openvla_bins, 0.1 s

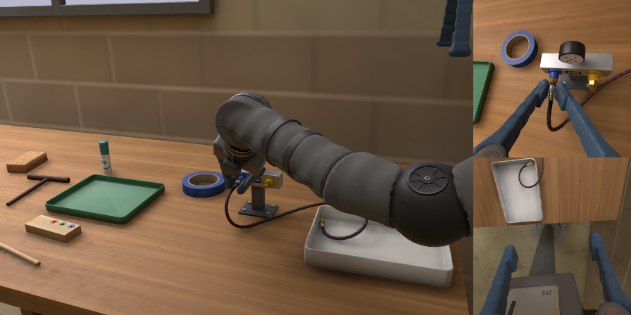R 397 -207 806, 3 93 36, 26 -35 90, 124. L 1 57 957, -5 49 87, 88 43 -19, 12. Camera 485, -3 -93 -36

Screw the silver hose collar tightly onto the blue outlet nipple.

128 128 128 128 128 128 255 128 128 128 139 116 156 0
